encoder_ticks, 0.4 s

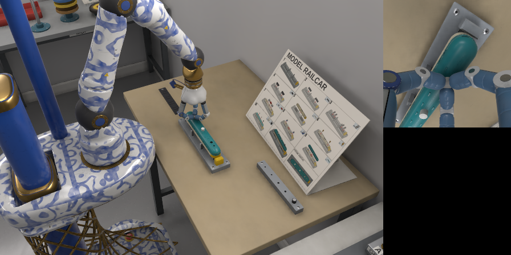R joints -3 16 4 130 -2 34 8, 398 39 76, 0 0 -100, 100 -1 0, 7, tips 0 -11 132, 10 6 132, -10 5 132. Torso joints 581. Base. Camera -10 -893 950, 29 68 -67, 91 -42 -3
2012,2233,2089,3522,2030,2439,2143,7,0,-11,132,10,6,132,-10,5,132,581,0,0,2048

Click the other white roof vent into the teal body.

2011,2244,2088,3523,2028,2427,2144,0,0,-2,125,-4,-1,121,4,-3,121,581,0,0,2048
